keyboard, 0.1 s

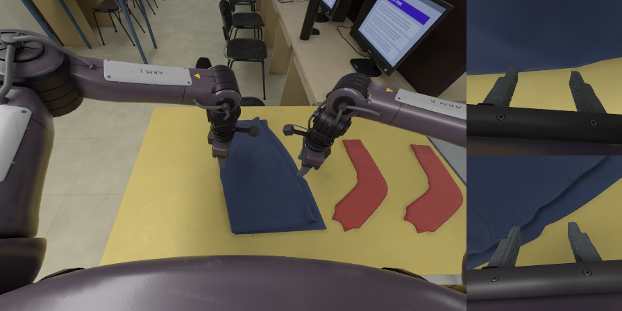R 228 525 323, -4 100 3, 25 -2 97, 58. L -31 518 359, -2 100 7, -16 7 -98, 65. Base. Head 0 55. Camera 739, 0 82 57, 100 0 0

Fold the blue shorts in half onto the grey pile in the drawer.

R> a8 f3 q3 z3 L> d2 f4 s8 k1 q2
